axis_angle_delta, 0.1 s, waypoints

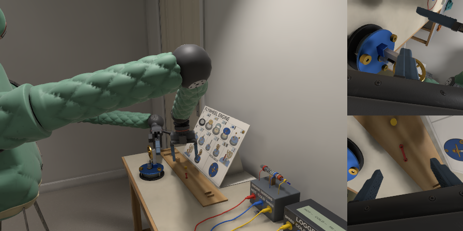R 764 75 100, 2 -12 -99, 89 -45 7, 92. L 672 182 107, -28 -84 -47, -15 -44 89, 0. Base. Camera 278 -965 615, 37 89 -26, 92 -40 -5

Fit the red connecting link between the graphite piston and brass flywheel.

right position: 0.3 -0.3 -3.6; rotation: -0.06 0.75 0.66 6.1
left position: -0.1 0.0 0.0
base: -0.1 0.0 0.0
